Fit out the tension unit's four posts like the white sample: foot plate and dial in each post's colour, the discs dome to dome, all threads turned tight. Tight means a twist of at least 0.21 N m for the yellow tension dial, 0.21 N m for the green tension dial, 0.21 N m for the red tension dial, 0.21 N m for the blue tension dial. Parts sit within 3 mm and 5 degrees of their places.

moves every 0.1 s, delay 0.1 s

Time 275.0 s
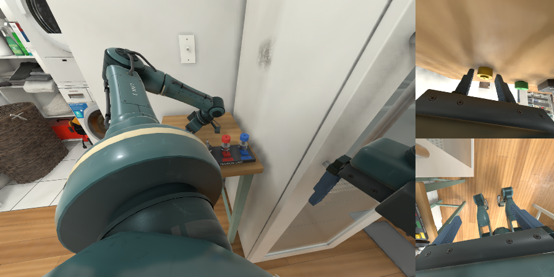C536 R555557272501600500542500409110e597514213 L473594391434570526462500407048e448518352 E565536

hold
L500500500500500500492
hold
hold
L500500500500500500492
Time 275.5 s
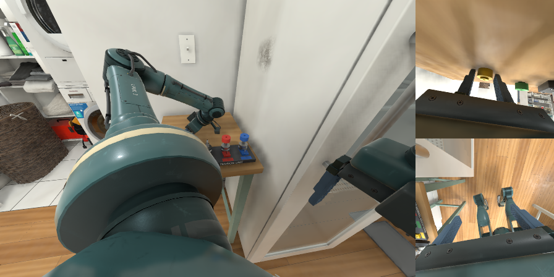C536 R555557272501600500542500409110e597514213 L473594391434570526462500407040e448519352 E565536

hold
L500500500500500500492
hold
hold
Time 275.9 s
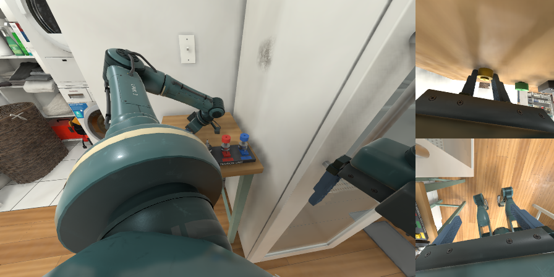C536 R555557272501600500542500409110e597514213 L473594391434570526462500407032e448519352 E565536

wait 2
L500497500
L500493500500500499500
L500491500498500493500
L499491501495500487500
